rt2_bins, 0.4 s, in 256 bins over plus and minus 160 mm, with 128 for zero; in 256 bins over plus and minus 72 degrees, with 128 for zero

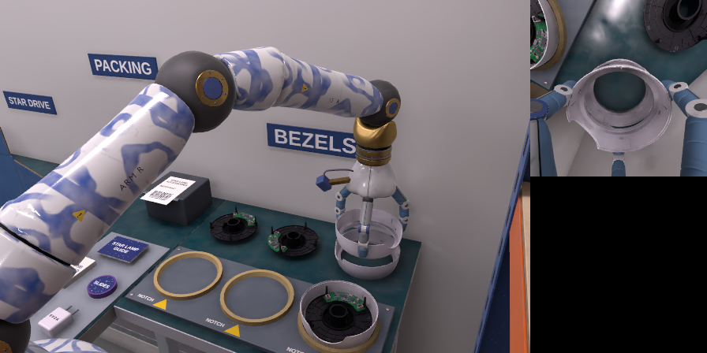R 424 -489 77, -1 0 -100, 92 -40 -1, 113, tips 0 -64 147, 56 32 147, -56 32 147. Base. Camera -236 -281 557, 88 -3 -47, -6 -100 -6

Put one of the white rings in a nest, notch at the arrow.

0 126 135 136 122 122 123 79 128 128 128 128 128 128 128 128 128 128 128 128
